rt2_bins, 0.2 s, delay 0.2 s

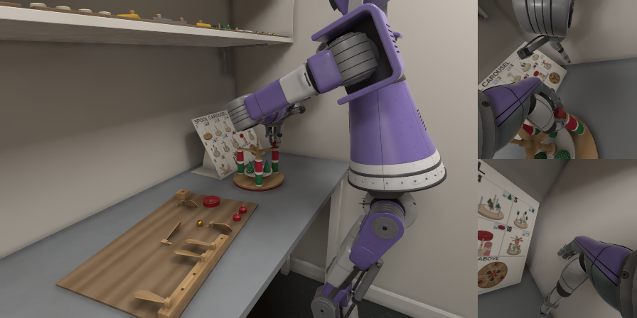R 490 -399 172, 27 -32 -91, 59 -69 42, 96, tips 15 -12 123, 21 106 124, 4 106 125, -13 107 122. L 383 -167 157, 2 -2 -100, -77 64 -2, 19, tips 16 -30 124, 24 -64 125, 5 -65 125, -10 -40 62. Base. Camera -135 899 501, 53 -78 -33, -84 -54 -4

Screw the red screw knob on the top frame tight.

0 128 128 128 128 128 128 0 128 128 128 128 128 128 128 128 128 128 128 128 128 128 128 129 127 64 242 127 132 129 128 126 129 129 125 129 128 128 127 128 128 128
